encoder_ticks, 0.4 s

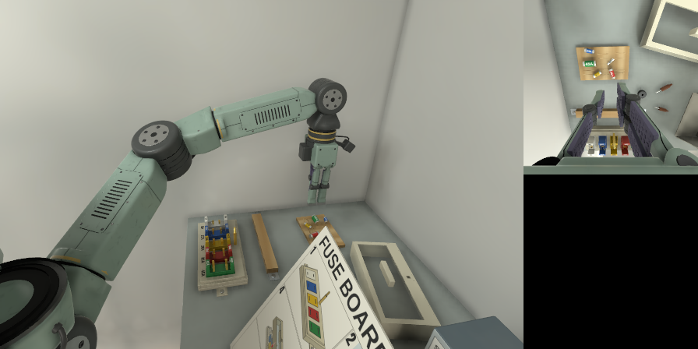R joints -44 114 86 66 69 103 -1, 813 83 150, 0 0 -100, -42 -91 0, 20. Torso joints 583. Base. Camera 336 -334 524, 53 71 -46, 81 -59 2
1544,3348,3022,2803,2832,3222,2041,20,583,0,0,2048

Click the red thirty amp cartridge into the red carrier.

1545,3343,3032,2812,2833,3208,1985,20,583,0,0,2048
